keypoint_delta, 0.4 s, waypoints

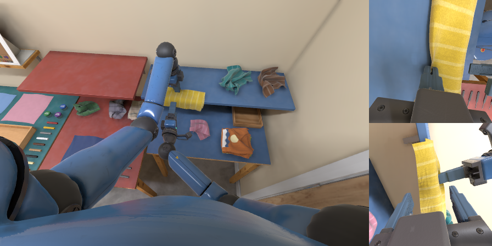R -54 637 463, 9 3 100, 0 -100 3, 72. L -37 606 571, 16 99 5, -23 8 -97, 2. Base. Camera 1754, 0 86 52, 100 0 0

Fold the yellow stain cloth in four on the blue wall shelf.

R504500536500500501500500501 L500501501500500503498501495 B500500500
